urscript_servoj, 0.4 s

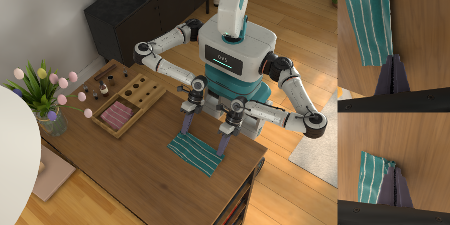R joints 99 16 -101 120 -116 86 17, 435 -16 960, 50 0 -86, -86 0 -50, 2. L joints 92 55 -96 137 57 -82 -5, 435 190 961, 50 0 -87, -87 0 -50, 2. Torso joints 378. Base. Camera 1119 608 2344, -42 -44 -80, -63 77 -9
servoj([1.7241, 0.2728, -1.7706, 2.0873, -2.0328, 1.5018, 0.2969]) # right
rq_move(251) # right
servoj([1.6053, 0.9621, -1.6823, 2.3899, 0.9993, -1.4336, -0.0890]) # left
rq_move(251) # left
set_torso([0.378])
set_base([0.000, 0.000, 0.0000])

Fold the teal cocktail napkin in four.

servoj([1.7397, 0.2751, -1.7515, 2.0960, -2.0087, 1.5153, 0.2945]) # right
rq_move(211) # right
servoj([1.6245, 0.9669, -1.6634, 2.4023, 1.0321, -1.4505, -0.0918]) # left
rq_move(211) # left
